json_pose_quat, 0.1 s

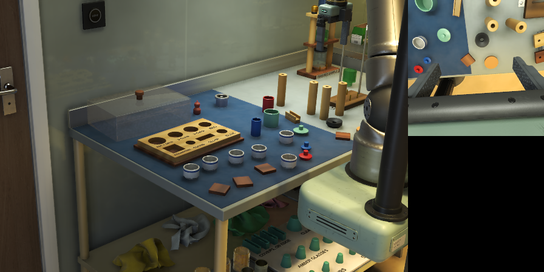R 459 -354 265, 0 0 -100, 0 -100 0, 110. Camera -627 1219 738, 66 -64 -39, -68 -73 3
{"arm": {"position": [0.459, -0.354, 0.265], "rotation": [0.000, 1.000, 0.000, 0.000], "gripper": 0.110}}

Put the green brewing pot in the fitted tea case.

{}
